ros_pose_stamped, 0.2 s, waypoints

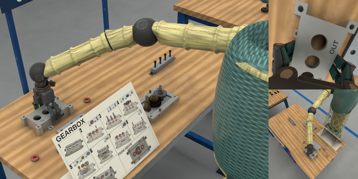R 956 72 28, -1 0 -100, -99 15 1, 101. Base. Camera -147 1079 1242, 43 -68 -60, -85 -52 -2
pose: {position: {x: 0.9558, y: 0.0719, z: 0.0276}, orientation: {x: 0.651, y: -0.759, z: -0.002, w: 0.002}}
gripper: {position: 0.1005}
base: {forward: 0.0000, left: 0.0000, turn_left: 0.000}

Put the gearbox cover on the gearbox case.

pose: {position: {x: 0.9559, y: 0.0722, z: 0.0274}, orientation: {x: 0.651, y: -0.759, z: -0.001, w: 0.002}}
gripper: {position: 0.0878}
